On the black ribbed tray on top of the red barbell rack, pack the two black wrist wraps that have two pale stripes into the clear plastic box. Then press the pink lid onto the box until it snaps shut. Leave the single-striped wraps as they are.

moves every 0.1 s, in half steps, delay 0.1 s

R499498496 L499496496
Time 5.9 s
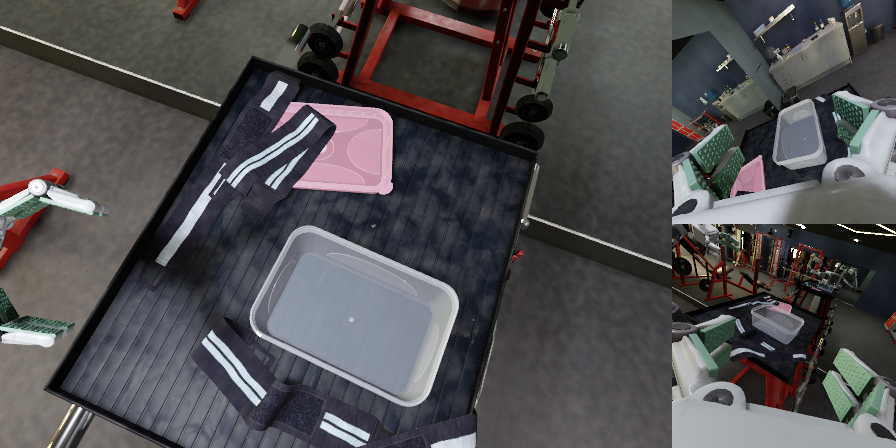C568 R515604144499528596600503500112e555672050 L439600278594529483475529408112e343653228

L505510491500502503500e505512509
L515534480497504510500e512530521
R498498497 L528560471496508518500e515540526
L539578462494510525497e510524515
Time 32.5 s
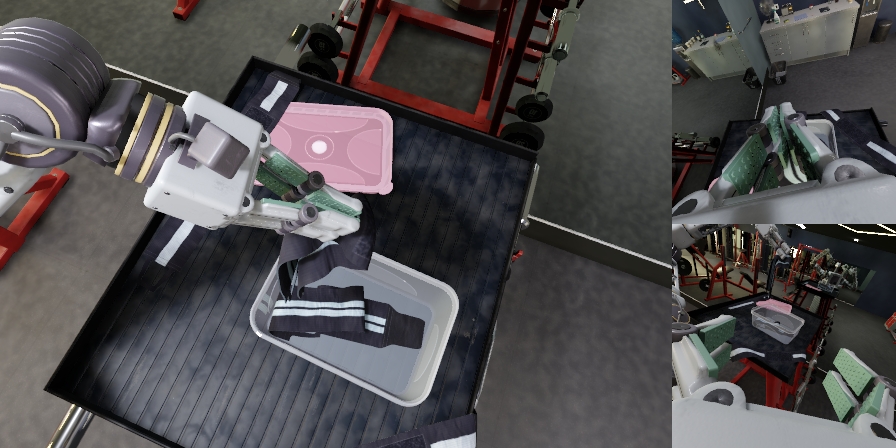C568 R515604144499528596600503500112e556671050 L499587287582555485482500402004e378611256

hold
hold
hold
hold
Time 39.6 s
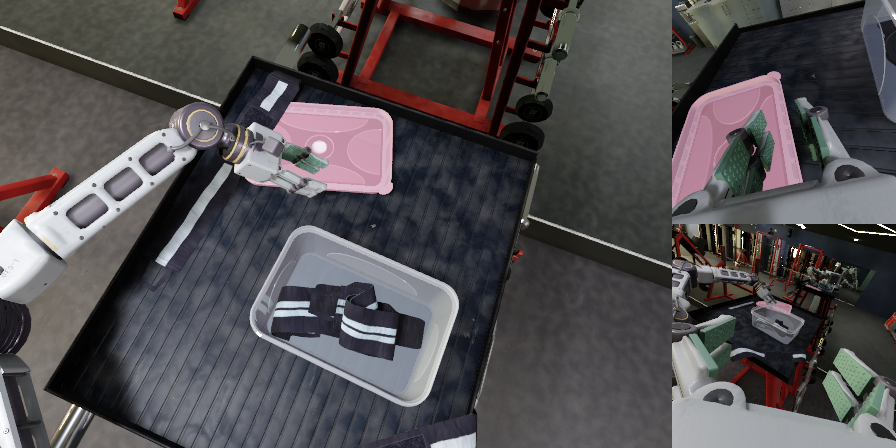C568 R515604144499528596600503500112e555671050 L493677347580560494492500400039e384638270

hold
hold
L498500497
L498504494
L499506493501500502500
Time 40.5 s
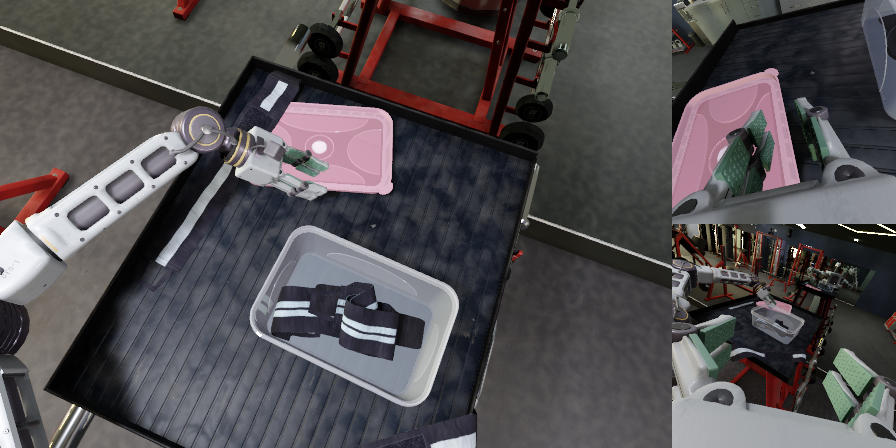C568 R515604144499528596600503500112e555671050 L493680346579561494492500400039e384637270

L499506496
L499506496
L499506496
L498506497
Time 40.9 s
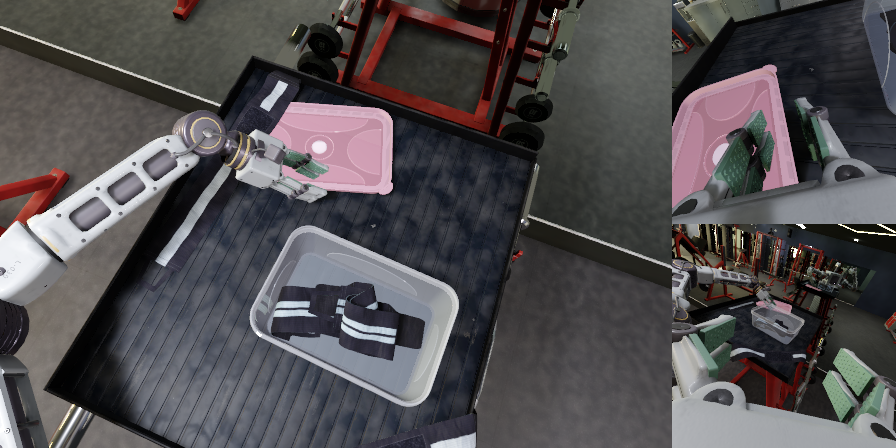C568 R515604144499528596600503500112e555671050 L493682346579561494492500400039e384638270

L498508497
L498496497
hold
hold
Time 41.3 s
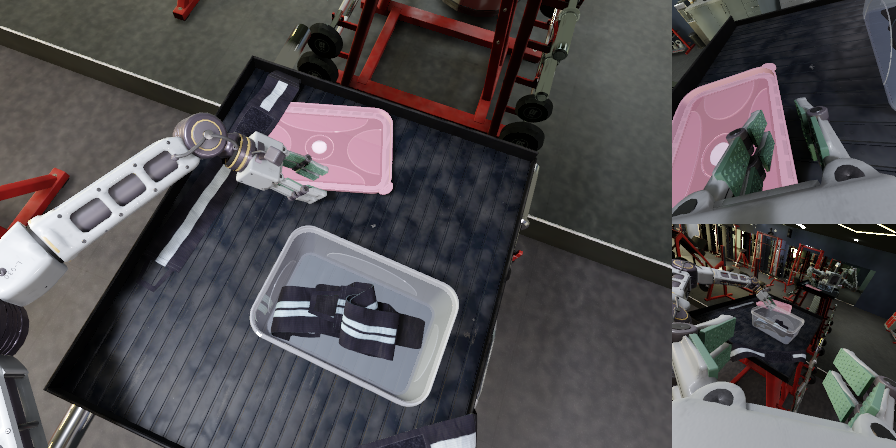C568 R515604144499528596600503500112e555671050 L493683346579561494492501400039e384638270

hold
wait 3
L499494496
L498494497500500500461
L498494497
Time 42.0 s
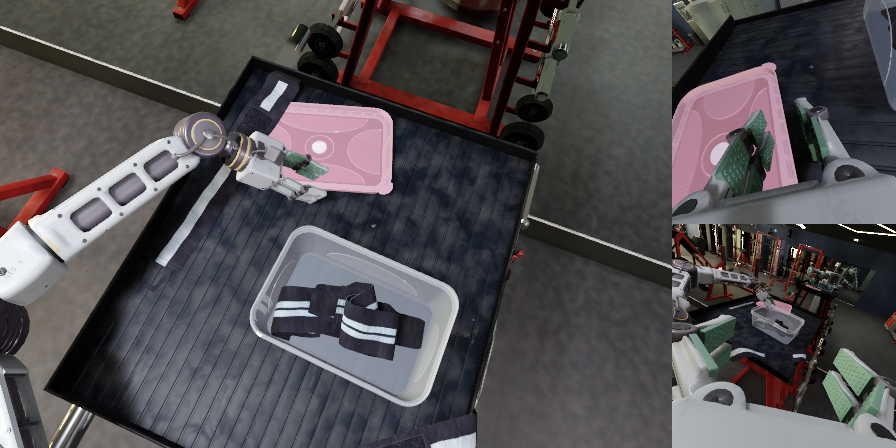C568 R515604144499528596600503500112e555671050 L493683346579561494492500400039e384638270

hold
hold
hold
hold
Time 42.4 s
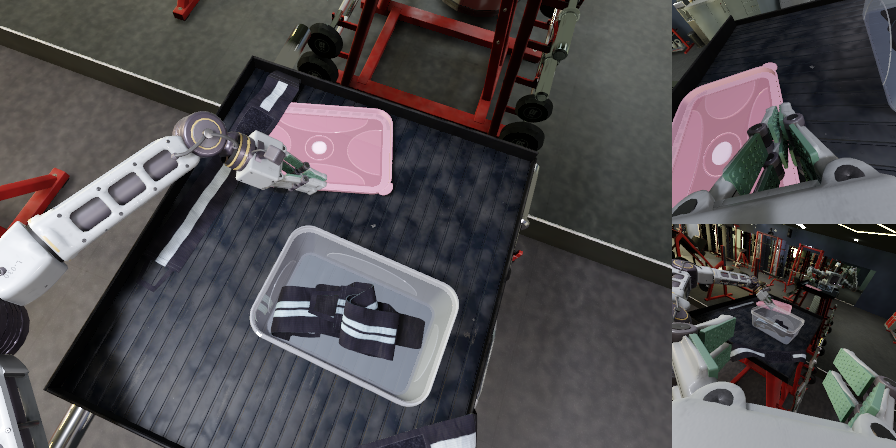C568 R515604144499528596600503500112e555671050 L492683346579561494492500400002e384638270

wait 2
L517484486
L537472479
L549464472
L549458472
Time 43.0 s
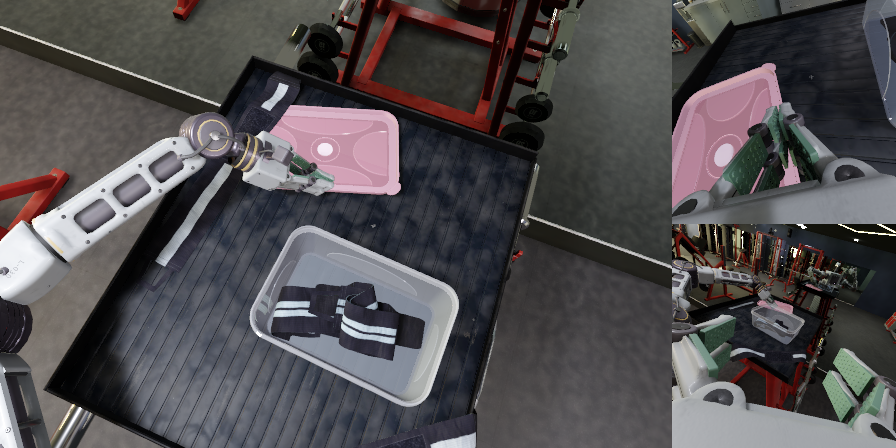C568 R515604144499528596600503500112e555671050 L497680343579561494493500400002e385638270

L541442475
L529424482
L516406488
L504392492
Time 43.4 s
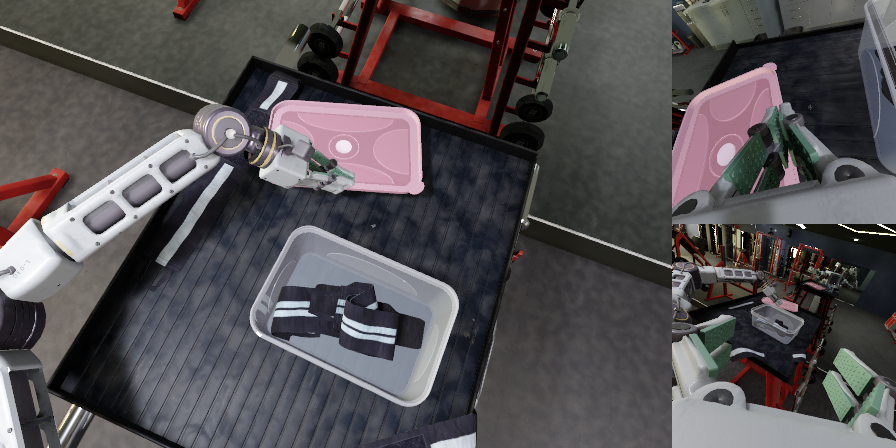C568 R515604144499528596600503500112e555671050 L505667339579561494492500400002e387639272

L497384492
L496390485502502499500
L491414453502506499500
L488440420502510499500
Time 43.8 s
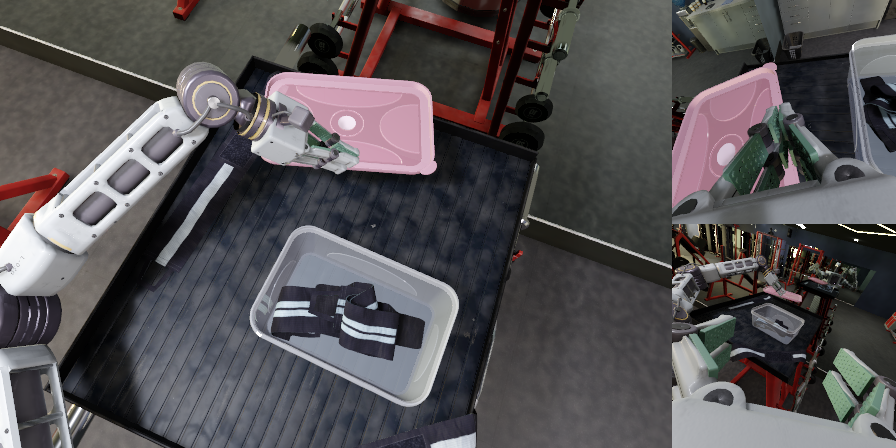C568 R515604144499528596600503500112e555671050 L505645337579561494492500400002e391641274

L481468395502512499500e442458464
L478488385499512498500
L478502385499514498500
L479504386500514500500
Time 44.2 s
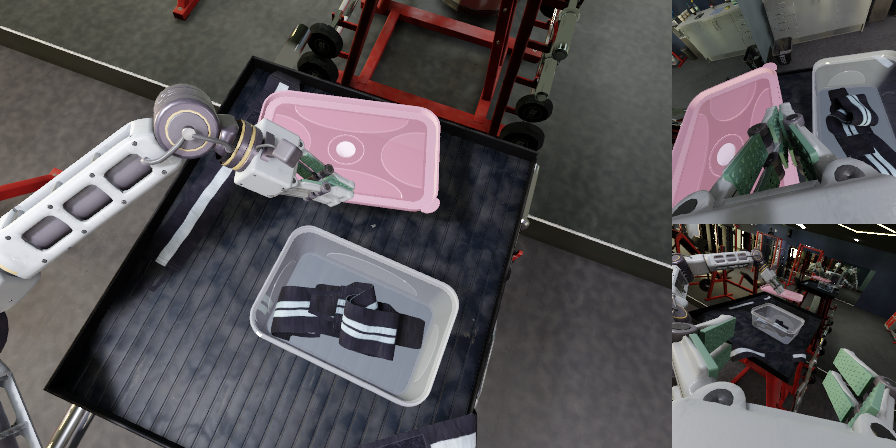C568 R515604144499528596600503500112e555671050 L502640317579561488485501401002e380633267

L481504388500516500500
L481504385498516501500
L480504384498516501500
L480502384500518500500
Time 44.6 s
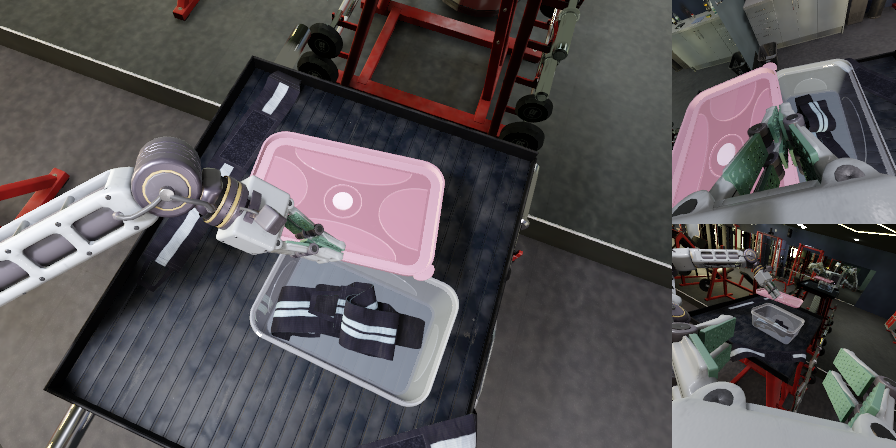C568 R515604144499529596600503500112e555671050 L498642294577561480475501403002e369628257

L478502385500518500500
L479502386499518498500
L481508395499516498500
L485516410500514500500
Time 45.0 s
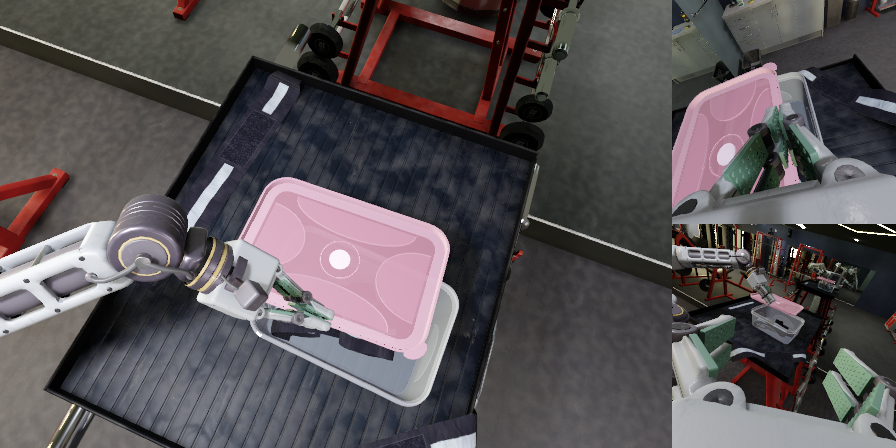C568 R515604144499528596600503500112e555671050 L493643271574561471464501407002e361627249

L490532439500510500500
L494546469500506500500
L496548488
L496540495
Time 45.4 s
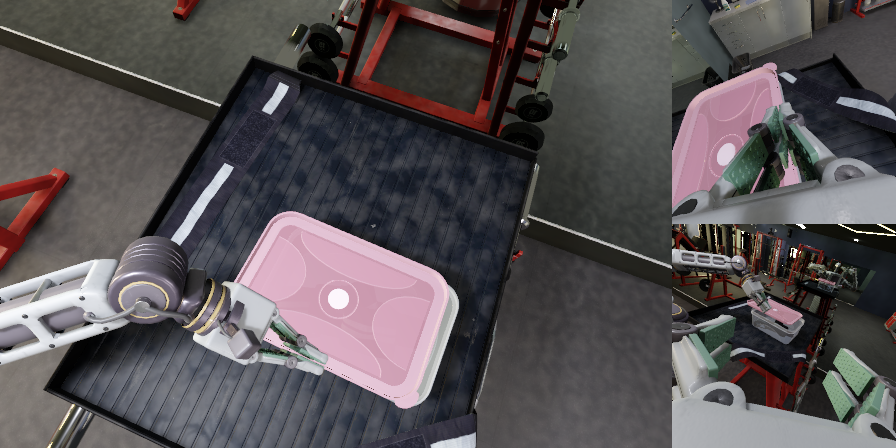C568 R515604144499528596600503500112e555671050 L492651261572561467458501409002e357628245

L498522497
hold
L498498497498500501500
hold
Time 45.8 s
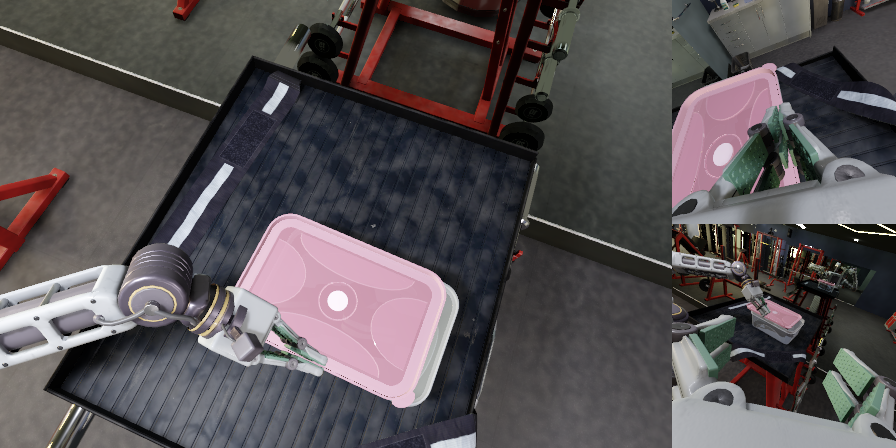C568 R515604144499528596600503500112e555671050 L492655261572561467458501409002e356629244

hold
L499496496500500500524
hold
hold
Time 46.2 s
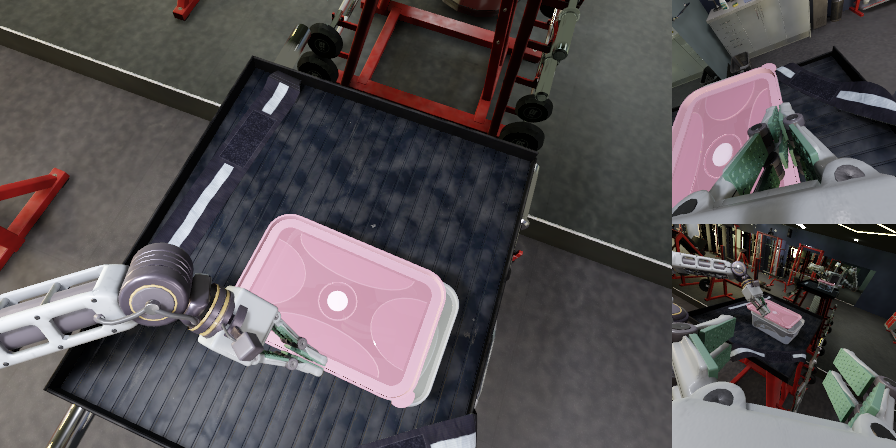C568 R515604144499528596600503500112e555671050 L492655261572561467458501409006e356629244

hold
hold
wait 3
L498472497491496502500
L492448503481494502500
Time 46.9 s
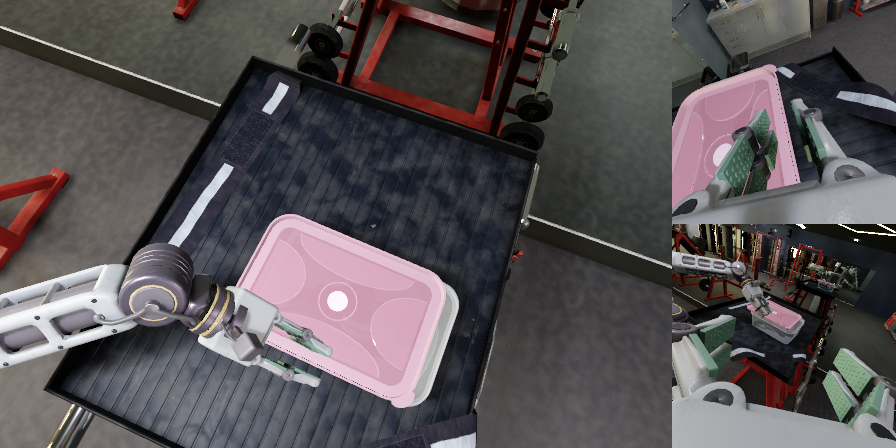C568 R515604144499528596600503500112e555671050 L492655261572561467458500409030e356628244

L473444521466488502500
L450454540453482501500
L432464556446480502500
L427470560444480503500
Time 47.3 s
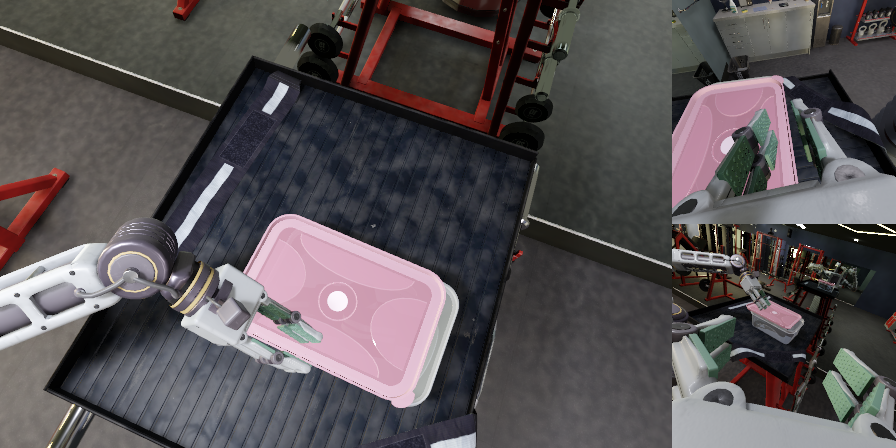C568 R515604144499528596600503500112e555671050 L487646265574554460466479408030e355629243

L427476562444480503500
L431480562444480503500
L436490558444480503500
L442502556444482503504
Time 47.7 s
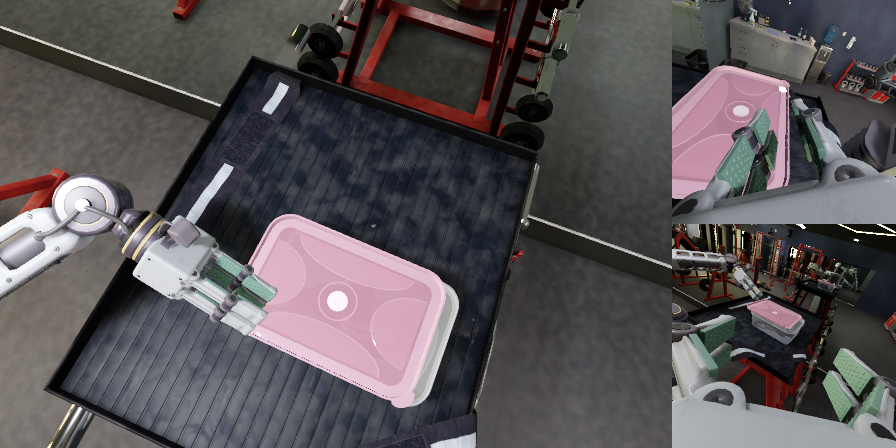C568 R514604144499528596600503500112e555671050 L472641279580538453479443420030e352629239

L450516552444482503500
L457530549445482505510
L467544546445484505500
L473554544445486505505
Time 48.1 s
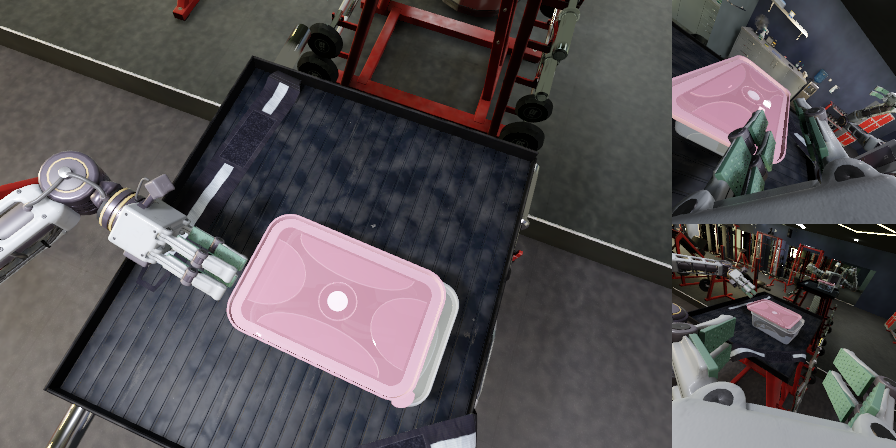C568 R515604144499528596600503500112e555671050 L462644291585521452491416447040e352629238

L478562540445486505500
L483564536447486506503
L497554525457488506500
L514538512468490505500
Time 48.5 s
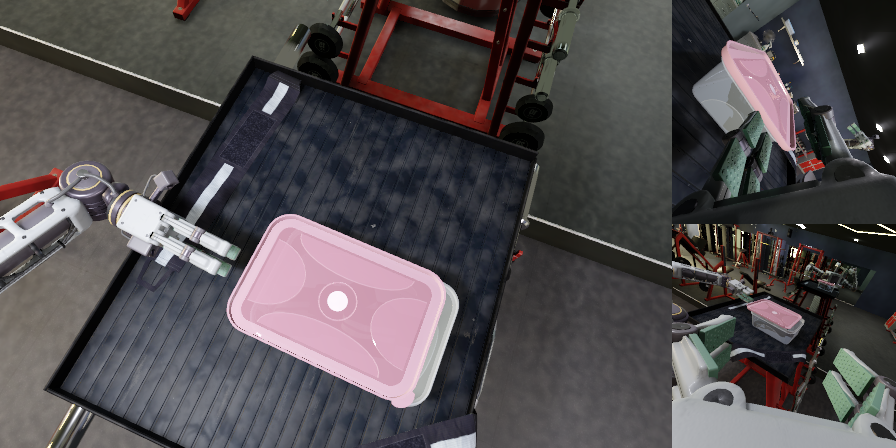C568 R515604144499528596600503500112e555671050 L457657300589505455498401484047e354631242

L531520494481494502500
L539506482
L541500478
L534496481
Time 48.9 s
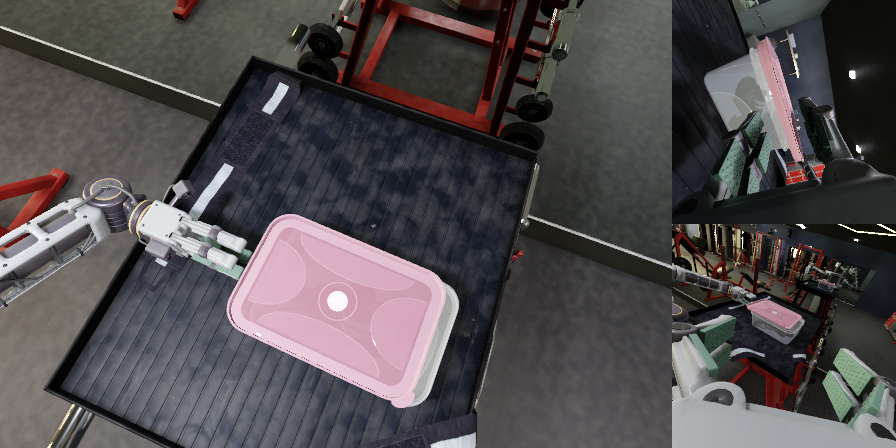C568 R515604144499528596600503500112e555671050 L462663301591500459500400500047e356632245

L519496488
hold
hold
hold
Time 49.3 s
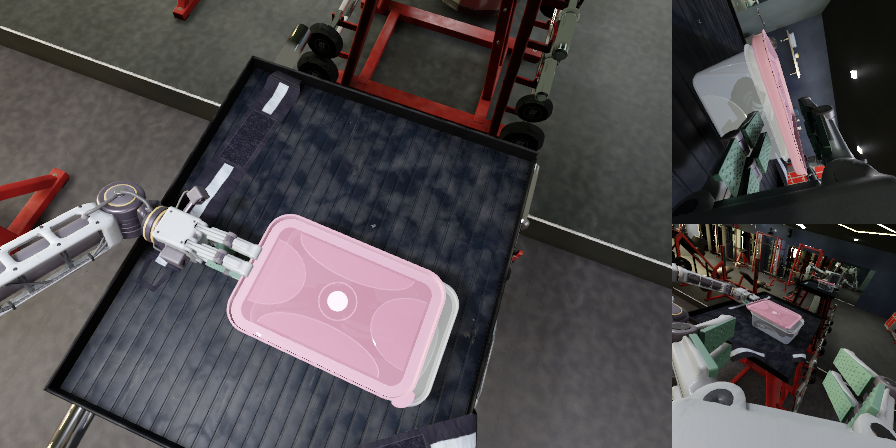C568 R515604144499528596600503500112e555671050 L467663299591500459500400500048e356632246

hold
L503496495
L507496492
L507496492
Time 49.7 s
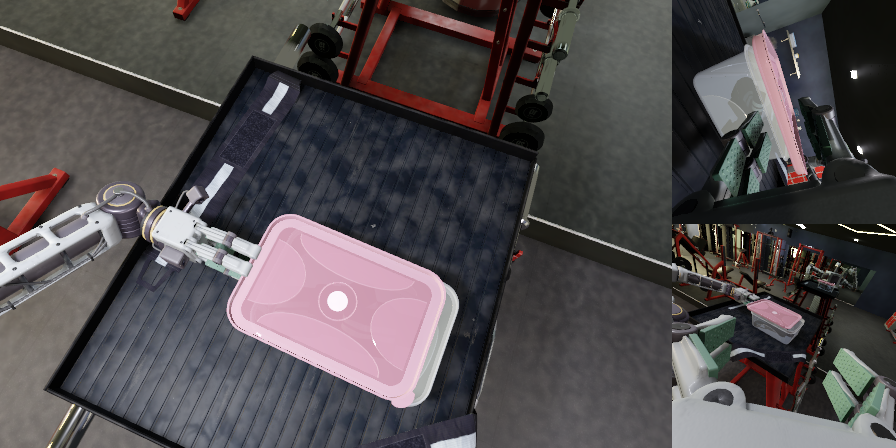C568 R515604144499528596600503500112e555671050 L467663299591500459500400500047e356632246

L503496495
hold
L499496496500500500460
L499496496500500500460
L499496496500500500460
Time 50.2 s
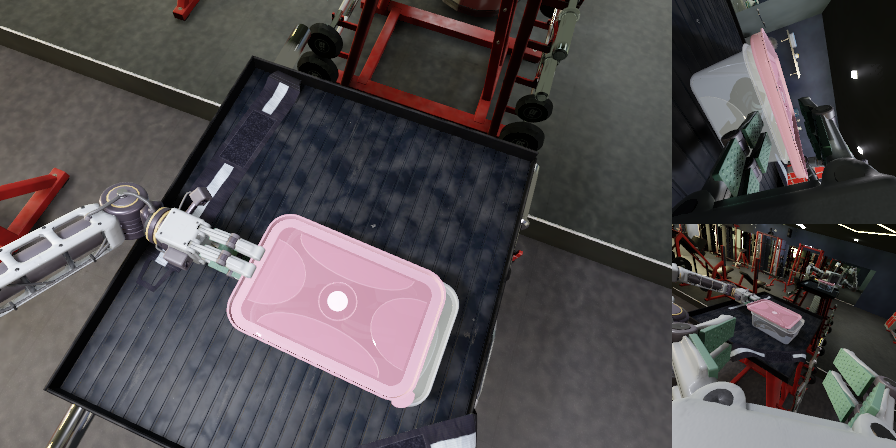C568 R515604144499528596600503500112e555671050 L469663298591500459500400500047e356632246

hold
hold
L498496497500500500462
hold
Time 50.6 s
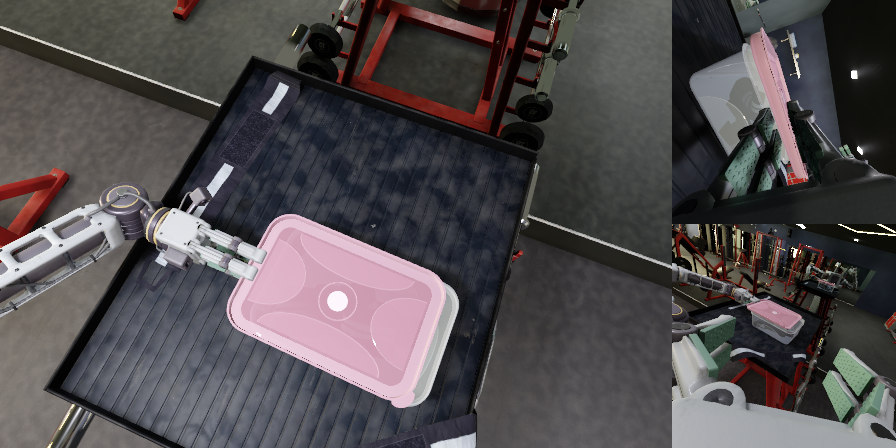C568 R515604144499528596600503500112e555671050 L469662298591500459500400500013e356632246

hold
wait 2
L500472497488500504500
L502446496475500510500
L503424495460500517500
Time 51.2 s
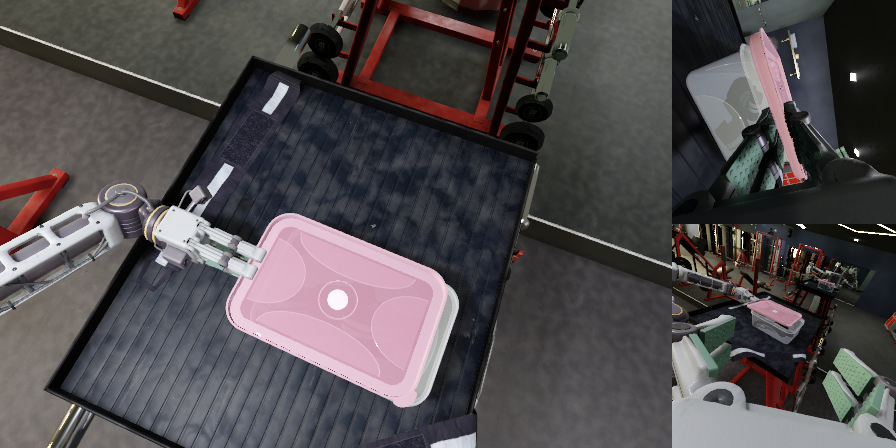C568 R515604144499529596600503500112e555671050 L469660298591500459503400506013e356631246

L505418493448500521500
L505420493442500523500e507464492
L503428495440500524500
L503434495440500524500
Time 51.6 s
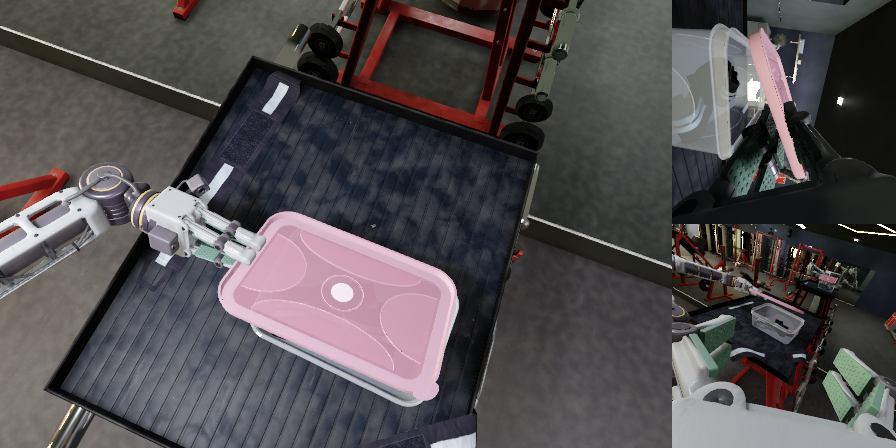C568 R515604144499528596600503500112e555671050 L470644298591500459519411541013e357623243

L505442496440500524500
L505448496440500524500
L505456493440500524500
L504464492441500526500
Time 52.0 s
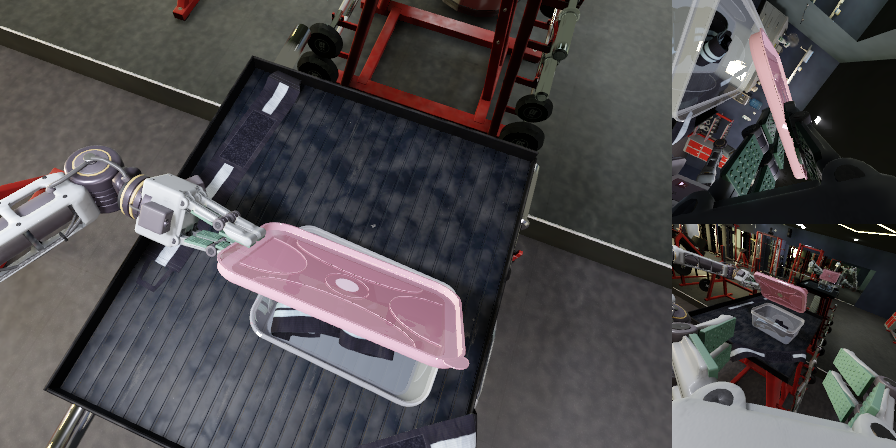C568 R515604144499528596600503500112e555671050 L471633298591500458534441573013e360614241

L505470493441500526500
L503476495441500526500
L503482495440500524500
L503490495440500524500
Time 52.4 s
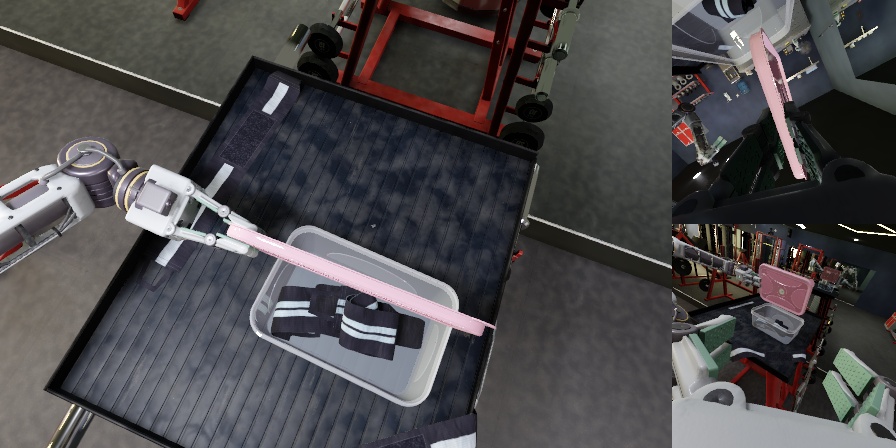C568 R515604144499528596600503500112e555671050 L472628297591501458541484590013e364606240

L503496495441500526500
L505500493441500526500
L505504493441500526500e517486505
L505510493441500526500e508500507
